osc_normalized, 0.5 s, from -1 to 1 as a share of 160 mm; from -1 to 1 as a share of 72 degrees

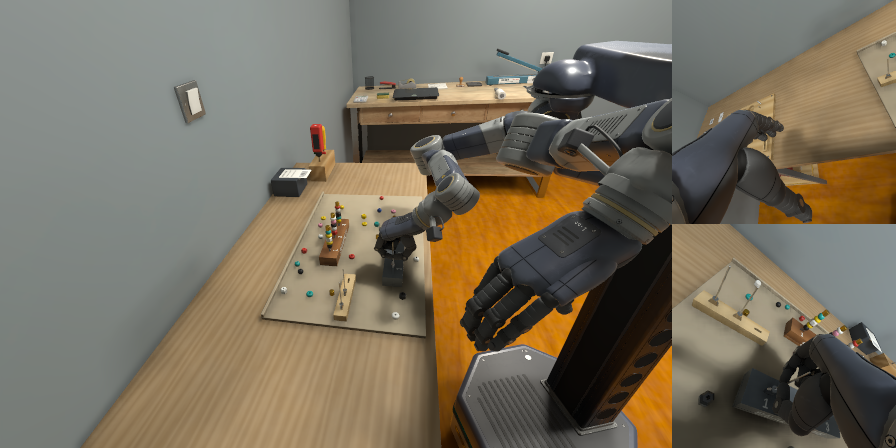R 474 -156 869, 6 -8 -99, 87 -48 9, 0, tips 18 38 106, 20 51 108, 6 44 69, -10 41 62, -21 40 55. L 442 230 1088, 0 0 -100, -100 0 0, 96, tips 15 12 123, 21 -106 124, 4 -106 125, -13 -107 122, -28 -104 102. Base. Camera 669 457 1402, -9 -83 -55, -98 15 -8

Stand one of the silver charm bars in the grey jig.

[-0.004, 0.001, -0.055, -0.009, -0.009, 0.005, 1.00, -0.005, -0.019, 0.003, 0.000, 0.014, 0.005, 0.000, 0.000, 0.000, 0.000, 0.000, 0.000, 0.000, 0.000, 0.000, 0.000, 0.000, 0.000, 0.000, 0.000, 0.000, -1.00, 0.000, 0.000, 0.000, 0.000, 0.000, 0.000, 0.000, 0.000, 0.000, 0.000, 0.000, 0.000, 0.000, 0.000, 0.000, 0.000, 0.000, 0.000]
